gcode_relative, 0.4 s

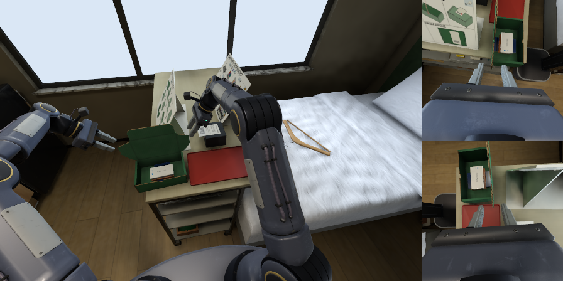R 613 -45 197, -2 52 -85, 100 4 -1, 40. L 601 282 193, 2 -64 -77, -100 -3 0, 40. Base. Head -12 47. Camera 52 -15 728, 67 -14 -73, -21 -98 0

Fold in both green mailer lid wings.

T1 G91 G1 X-1.0 Y19.7 Z-33.2
T2 G91 G1 X0.8 Y-24.9 Z-29.3 A-0.6 B-0.2 C0.0 S40.0
